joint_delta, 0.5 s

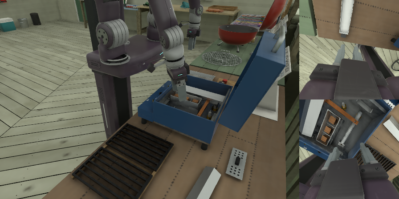R joints 3 -3 45 113 30 20 -74, 364 -169 218, 15 16 -98, 69 -73 -1, 68. L joints 56 -6 43 118 1 25 -57, 200 396 219, 1 0 -100, 0 -100 0, 28. Torso joints 727. Base. Camera 582 -745 594, -44 70 -56, 85 53 0

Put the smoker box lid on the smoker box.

R520492507498498507462500 L500499500501499499501500 B500500500
